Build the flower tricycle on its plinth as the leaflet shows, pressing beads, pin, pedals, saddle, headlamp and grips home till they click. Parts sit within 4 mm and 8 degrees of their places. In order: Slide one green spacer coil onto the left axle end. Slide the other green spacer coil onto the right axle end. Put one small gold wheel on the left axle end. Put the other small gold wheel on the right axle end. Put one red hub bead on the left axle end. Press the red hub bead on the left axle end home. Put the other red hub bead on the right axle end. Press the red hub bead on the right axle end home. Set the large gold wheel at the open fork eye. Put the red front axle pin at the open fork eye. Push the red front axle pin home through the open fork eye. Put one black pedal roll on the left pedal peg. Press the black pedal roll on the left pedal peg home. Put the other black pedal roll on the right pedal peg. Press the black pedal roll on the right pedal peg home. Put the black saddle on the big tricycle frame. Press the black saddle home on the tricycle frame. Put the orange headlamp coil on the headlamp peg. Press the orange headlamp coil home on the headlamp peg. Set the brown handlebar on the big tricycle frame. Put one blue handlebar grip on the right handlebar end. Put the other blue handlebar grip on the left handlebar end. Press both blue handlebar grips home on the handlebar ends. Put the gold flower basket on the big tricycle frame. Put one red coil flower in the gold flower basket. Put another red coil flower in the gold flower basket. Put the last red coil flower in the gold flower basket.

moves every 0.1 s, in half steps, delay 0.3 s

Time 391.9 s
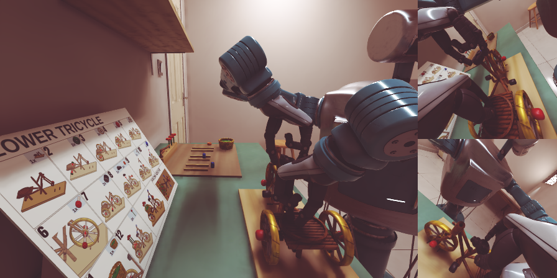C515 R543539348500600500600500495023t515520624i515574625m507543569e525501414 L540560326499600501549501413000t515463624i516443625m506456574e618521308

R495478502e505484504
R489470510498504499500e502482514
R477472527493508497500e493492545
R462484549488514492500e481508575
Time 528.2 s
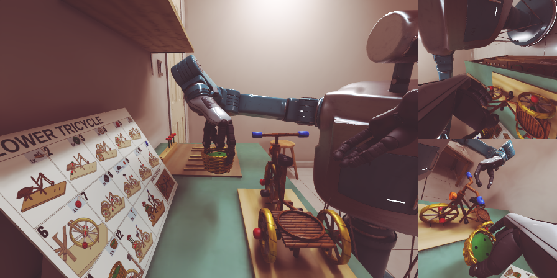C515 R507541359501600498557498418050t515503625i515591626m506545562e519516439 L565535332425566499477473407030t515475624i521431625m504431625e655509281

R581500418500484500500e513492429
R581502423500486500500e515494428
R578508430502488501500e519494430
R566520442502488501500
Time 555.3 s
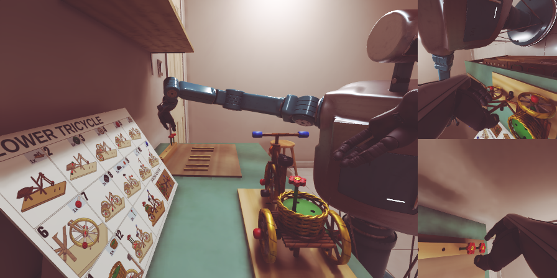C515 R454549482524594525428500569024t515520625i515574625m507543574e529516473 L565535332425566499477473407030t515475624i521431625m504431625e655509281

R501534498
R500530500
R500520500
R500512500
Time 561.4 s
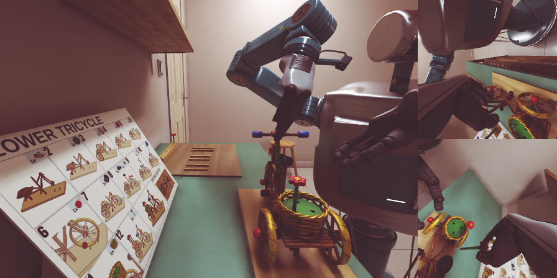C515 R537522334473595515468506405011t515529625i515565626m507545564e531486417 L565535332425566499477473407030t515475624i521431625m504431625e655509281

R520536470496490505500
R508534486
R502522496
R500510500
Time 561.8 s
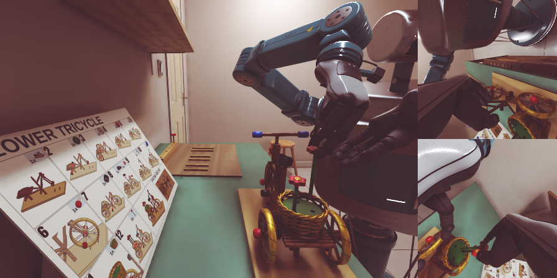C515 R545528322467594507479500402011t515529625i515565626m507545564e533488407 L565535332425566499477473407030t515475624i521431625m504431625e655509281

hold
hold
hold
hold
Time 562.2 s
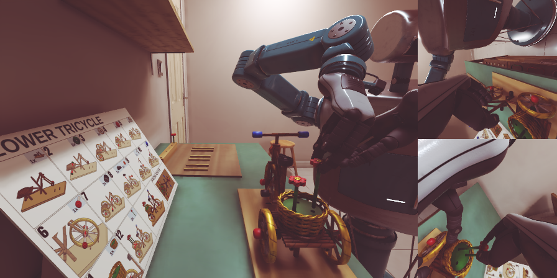C515 R545531321467594507480500402011t515529625i515565626m507545564e533490407 L565535332425566499477473407030t515475624i521431625m504431625e655509281

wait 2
R500502500
R499504502499500502500
R499506502
R500508500
R500508500
R500508500e502496501
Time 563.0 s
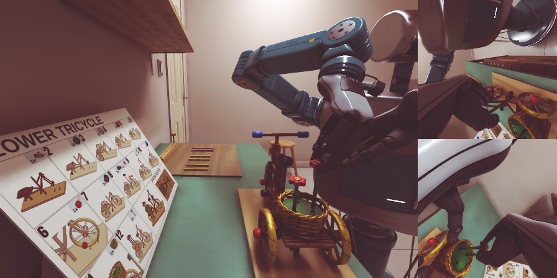C515 R545531321466594506480499402011t515529625i515565626m507545564e532490407 L565535332425566499477473407030t515475624i521431625m504431625e655509281

R500508500
hold
hold
hold
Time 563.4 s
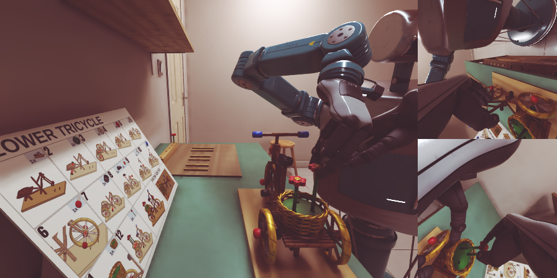C515 R545533321466594506480499402011t515529625i515565626m507545564e532490407 L565535332425566499477473407030t515475624i521431625m504431625e655509281

R500506500
R500512500
R500520500
R500522500
R500518500
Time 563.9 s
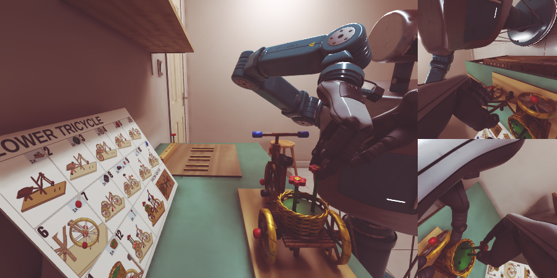C515 R545534321466594506480499402011t515529625i515565626m507545564e532490407 L565535332425566499477473407030t515475624i521431625m504431625e655509281

R500510500
hold
R500502500
hold
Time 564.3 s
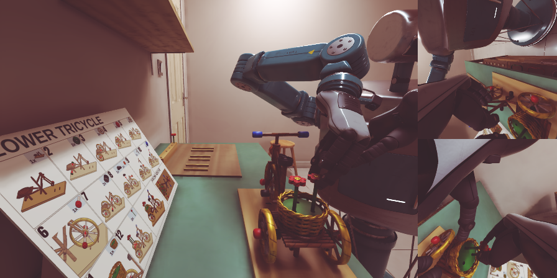C515 R545538321466594506480499402011t515529625i515565626m507545564e531492407 L565535332425566499477473407030t515475624i521431625m504431625e655509281

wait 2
Rt501504499i501496499
Rt499500500i500499500
Rt500499500i500501500
Rt500498500i500502500
Rt500498500i500502500
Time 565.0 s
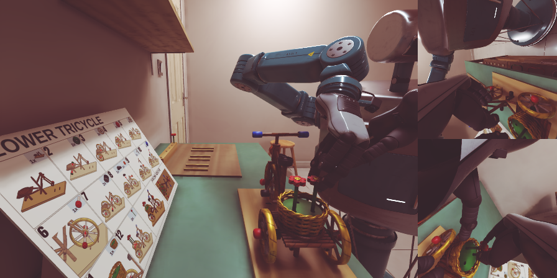C515 R545538321466594506480499402012t515528625i515565626m507545564e531492407 L565535332425566499477473407030t515475624i521431625m504431625e655509281

Rt500497500i500503500
Rt500493500i500507500m500499504
Rm500499507
Rm500499507
Rm499500506
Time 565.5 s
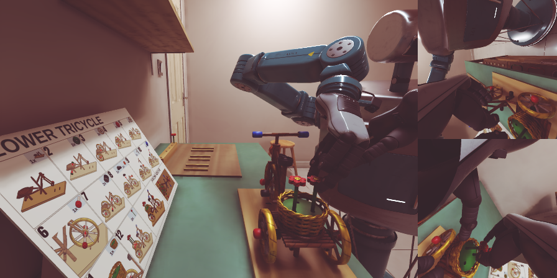C515 R545538321466594506480499402016t514526625i515568626m507545564e531492407 L565535332425566499477473407030t515475624i521431625m504431625e655509281

Rt501500500m499500504
hold
R500496500
R503492499m500500501
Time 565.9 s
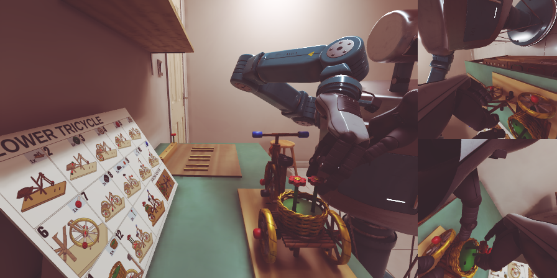C515 R545538321466594506480499402024t514520625i515574626m507543571e531492407 L565535332425566499477473407030t515475624i521431625m504431625e655509281

R502482501
R500470504499502502500
R489466515497504501500
R474468528496506500500
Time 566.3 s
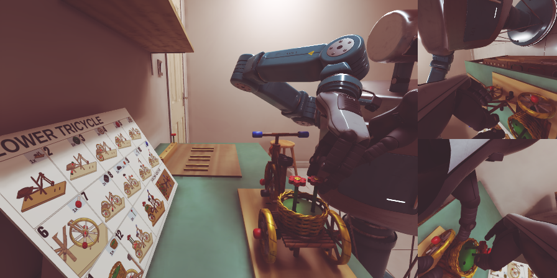C515 R545538321466594506480499402024t515520625i515575626m506543574e532492407 L565535332425566499477473407030t515475624i521431625m504431625e655509281

R453478545493508501500e481498557
R432486561492510503500e473506578
R421492572492512503500e472514590
R418494575492512503500e476520590
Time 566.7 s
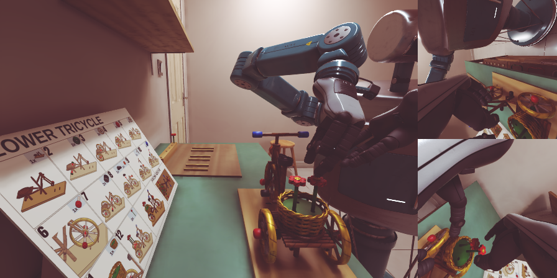C515 R543531324466594505478497403024t515520625i515575626m506543574e531490411 L565535332425566499477473407030t515475624i521431625m504431625e655509281

R419494575494512504500
R421492576497514503500
R421492576500514504500
R423490577502512505500
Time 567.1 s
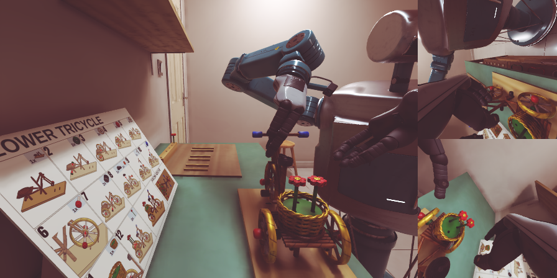C515 R527529338464593502470491405024t515520625i515575626m506543574e526493429 L565535332425566499477473407030t515475624i521431625m504431625e655509281

R425488578506510505500e504516568
R428488581508510506500
R431488583508510506500
R436490587511508505500
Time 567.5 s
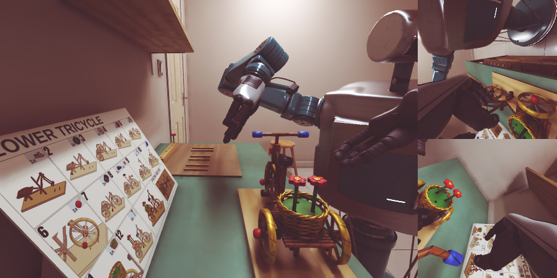C515 R511527355462592504462488408024t515520625i515575626m506543574e524499445 L565535332425566499477473407030t515475624i521431625m504431625e655509281

R440492589511508505500
R442494592509506504500
R448498595507506503500
R451502597
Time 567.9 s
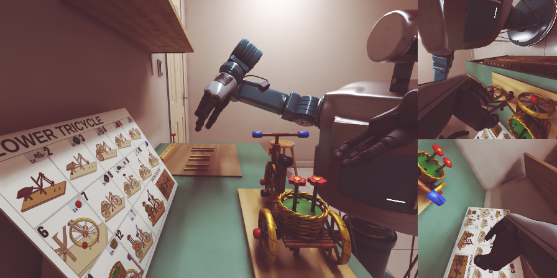C515 R494525375458590514456493410024t515520625i515575626m506543574e526505461 L565535332425566499477473407030t515475624i521431625m504431625e655509281

R454504600502504501500
R457508604
R460512603501502498500
R462514603499502497500
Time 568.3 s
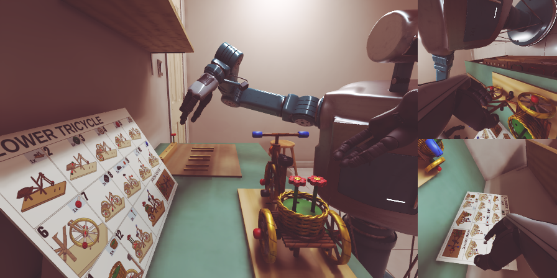C515 R485524393457589518453495412024t515520625i515575626m506543574e529511470 L565535332425566499477473407030t515475624i521431625m504431625e655509281

R464516602495504496500
R466518603495504496500
R467520606495502496500
R467520606494502495500e530534525
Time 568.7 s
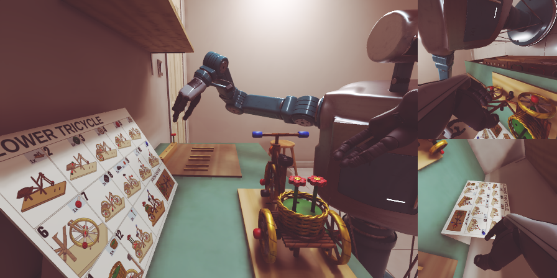C515 R476526415458589518452496412024t515520625i515575626m506543574e535520482 L565535332425566499477473407030t515475624i521431625m504431625e655509281

R468520604494502495500e522530519
R468522604496502494500e518524515
R470524605496504494500
R472526604498504495500
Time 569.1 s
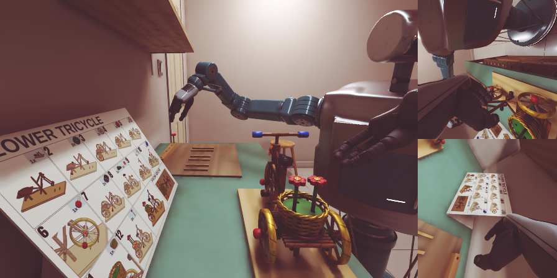C515 R469531437462591515450493414024t515520625i515575626m506543574e542528490 L565535332425566499477473407030t515475624i521431625m504431625e655509281

R472526604500504496500
R472526604502504495500
R473526602504506495500
R476528601506506496500
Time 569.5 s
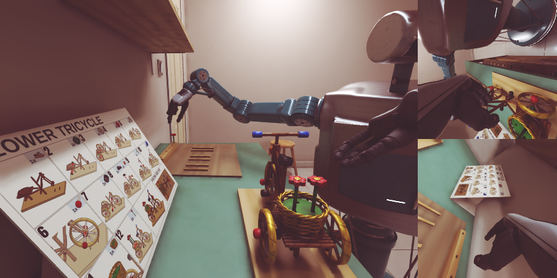C515 R463536459466593512448493415024t515520625i515575626m506543574e545531492 L565535332425566499477473407030t515475624i521431625m504431625e655509281

R478530591508504497500
R482534573507504499500
R487530549
R494526528504502500500
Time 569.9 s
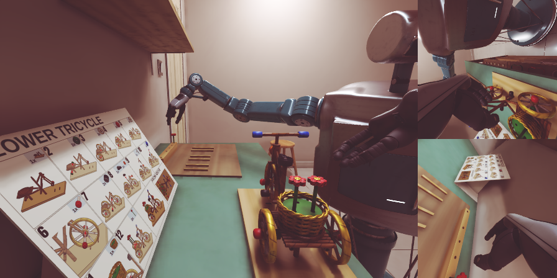C515 R458542481470594515446496416024t515520625i515575626m506543574e544530492 L565535332425566499477473407030t515475624i521431625m504431625e655509281

R497516512
R498508504
hold
hold
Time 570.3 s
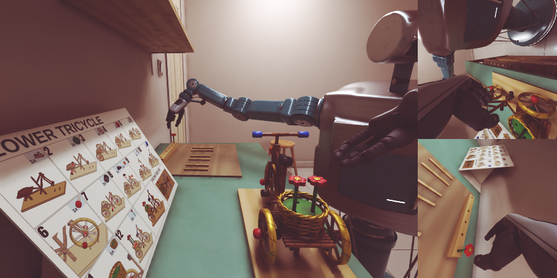C515 R455549493471594519444499417024t515520625i515575626m506543574e543528491 L565535332425566499477473407030t515475624i521431625m504431625e655509281

hold
hold
R500506500
R500514500
R502526501e504516502
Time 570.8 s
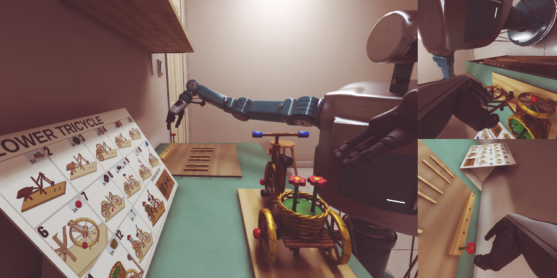C515 R455549493471594519444500417024t515520625i515575626m506543574e543528491 L565535332425566499477473407030t515475624i521431625m504431625e655509281

R501534498
R501536498
R502532501499502497500
R500520500
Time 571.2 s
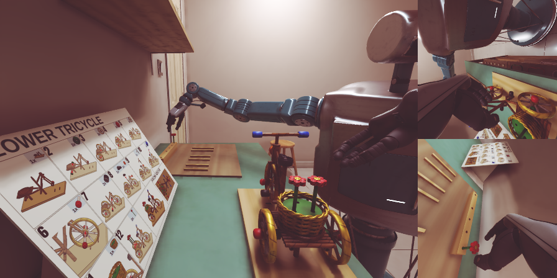C515 R455553493471594519444500417024t515520625i515575626m506543574e544530491 L565535332425566499477473407030t515475624i521431625m504431625e655509281

R500512500500500500500
hold
hold
hold
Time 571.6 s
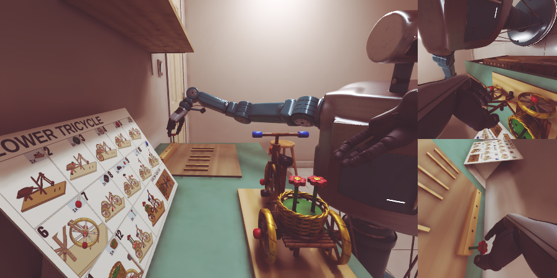C515 R455559493472594519443500418024t515520625i515575626m506543574e546533492 L565535332425566499477473407030t515475624i521431625m504431625e655509281

Rt500506500i500493500
hold
Rt500506500i500493500
Rt500505500i500493500
Rt500505500i500493500
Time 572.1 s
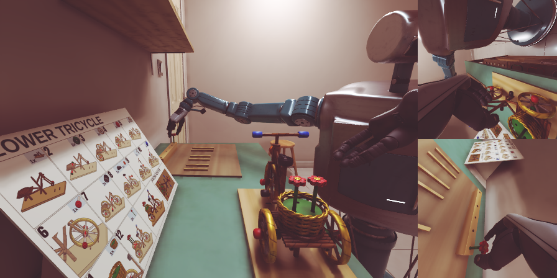C515 R455559493472594519444500417018t515524625i515570626m506543574e546533493 L565535332425566499477473407030t515475624i521431625m504431625e655509281

Rt500502500i500497500
Rt500504499i501494498
Rt500508498i501491497m500500497
R500498500t500509497
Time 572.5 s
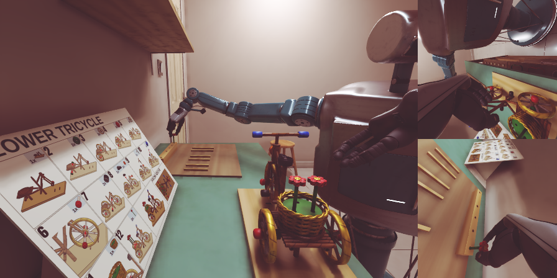C515 R455559493472594519444500417013t515527625i515566627m506543574e546533493 L565535332425566499477473407030t515475624i521431625m504431625e655509281

R500492500t501511498i501491498m500500497
R500480500m500500497
R500468500t501510498m500500497
R500456500m500500497
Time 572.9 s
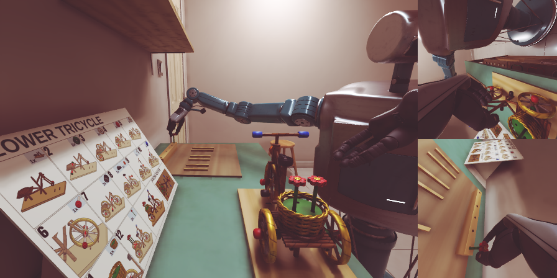C515 R455559493472594519444500417012t515527625i515564626m506543572e546533492 L565535332425566499477473407030t515475624i521431625m504431625e655509281

R501450498502498501500
R505454494504494502500m500500497
R510464487505488504500
R516478479507480508500
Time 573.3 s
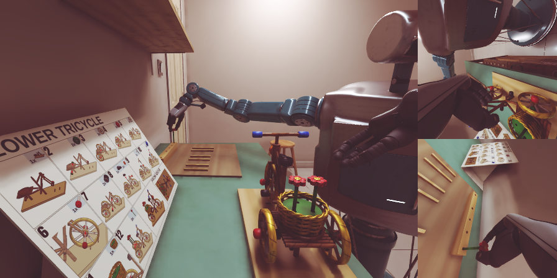C515 R455551493472594519444500417011t515528625i515564626m506543568e544530491 L565535332425566499477473407030t515475624i521431625m504431625e655509281

R521492472511474509500m500500497
R526498468514470513500
R527502466514468513500
R527504464514466513500m500501499e519526511
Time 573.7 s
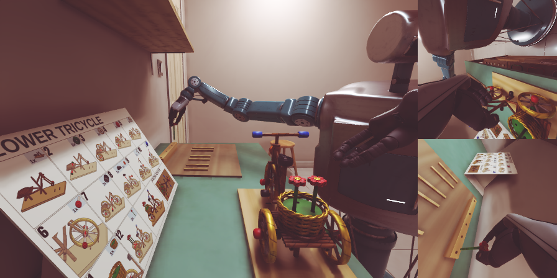C515 R458544489464591520456502410011t515528625i515565626m506544565e545530492 L565535332425566499477473407030t515475624i521431625m504431625e655509281

R527504464512466512500e513528506
R530500459511466509500e513520506
R531500452510464507500
R535494443510464502500
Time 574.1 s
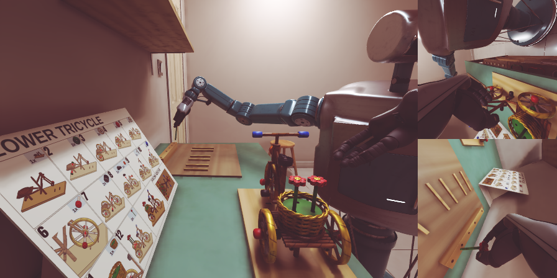C515 R463544482452585520475508404011t515528625i515565626m506544563e549534495 L565535332425566499477473407030t515475624i521431625m504431625e655509281

R540492437510464498500e502486505
R540490428507464494500e497484501
R539488423504464491500
R538484421500466485500
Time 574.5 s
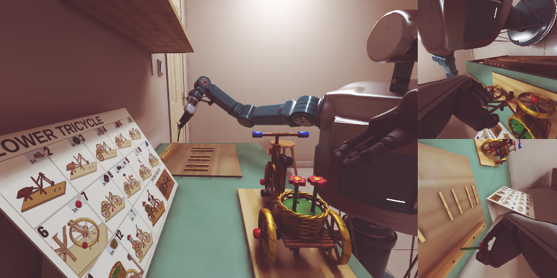C515 R470544471444582513499515401012t515528625i515565626m506544563e551537496 L565535332425566499477473407030t515475624i521431625m504431625e655509281

R538484416498470479500
R535482413494472475500
R534482412491476472500
R533480409489476471500
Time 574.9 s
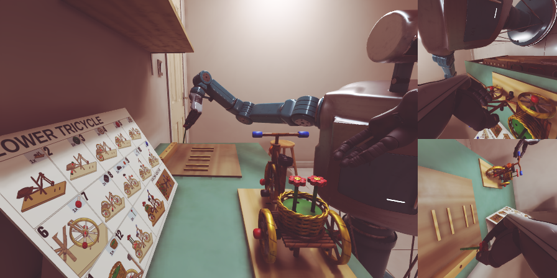C515 R479541452451587500528516405012t515528625i515565626m506544563e547532494 L565535332425566499477473407030t515475624i521431625m504431625e655509281

R530480406489478471500
R529482403489478471500
R526484400488478473500
R524484399487480474500
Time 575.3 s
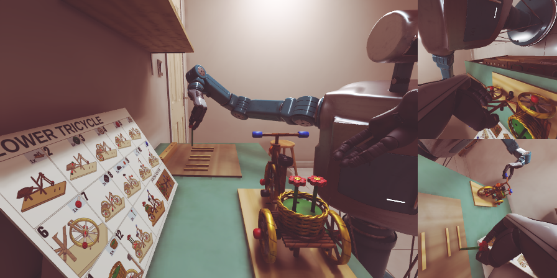C515 R486537435468594489545504411012t515528625i515565626m506544563e542527489 L565535332425566499477473407030t515475624i521431625m504431625e655509281

R525484397487480474500
R524486394489478480500e466468440
R522488394491476485500e466466434 Le503498499
R524490394495476491500e469466429
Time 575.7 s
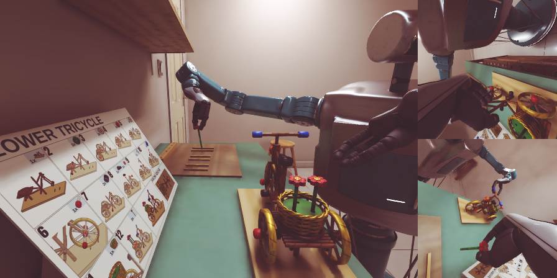C515 R492534413490597478557488419012t515528625i515565626m506544563e533520480 L565535332425566499477473407030t515475624i521431625m504431625e655509281

R524494394497474497500
R526494395499472502500
R530496400503470508500
R533498403505470513500
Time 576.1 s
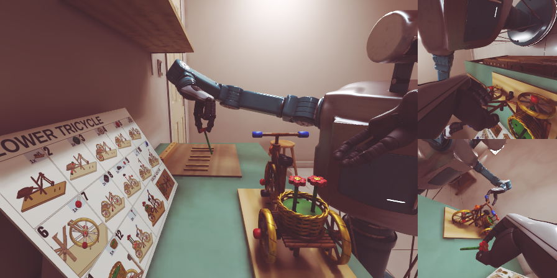C515 R498531391504596473568478430012t515528625i515565626m506544563e526513466 L565535332425566499477473407030t515475624i521431625m504431625e656508281

R536496407504468515500e491472408
R543494410504468515500t502509498m500501500e499470410
R553492412503468517500e507470413
R561490414501466516500
